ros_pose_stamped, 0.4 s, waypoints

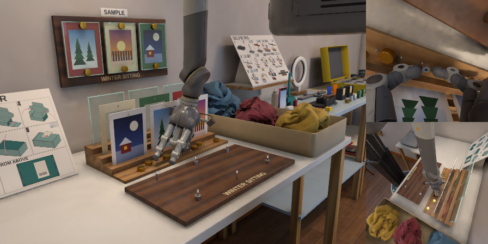R 566 -219 21, 20 9 -98, -11 99 7, 20, tips 0 -23 158, 30 124 157, 0 20 160, -30 121 160. Camera 16 666 401, 50 -83 -25, -86 -51 -3
pose: {position: {x: 0.5664, y: -0.2186, z: 0.0209}, orientation: {x: -0.053, y: 0.992, z: 0.041, w: 0.102}}
gripper: {position: 0.0197}
thumb: {thumb_x: 0.0000, thumb_y: -0.0226, thumb_z: 0.1576}
index: {index_x: 0.0303, index_y: 0.1244, index_z: 0.1569}
middle: {middle_x: 0.0000, middle_y: 0.0204, middle_z: 0.1603}
ring: {ring_x: -0.0303, ring_y: 0.1213, ring_z: 0.1601}

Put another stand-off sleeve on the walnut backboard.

pose: {position: {x: 0.5665, y: -0.2186, z: 0.0211}, orientation: {x: -0.053, y: 0.992, z: 0.041, w: 0.103}}
gripper: {position: 0.0119}
thumb: {thumb_x: 0.0000, thumb_y: -0.0176, thumb_z: 0.1576}
index: {index_x: 0.0303, index_y: 0.1245, index_z: 0.1568}
middle: {middle_x: 0.0000, middle_y: 0.0154, middle_z: 0.1603}
ring: {ring_x: -0.0303, ring_y: 0.1243, ring_z: 0.1571}
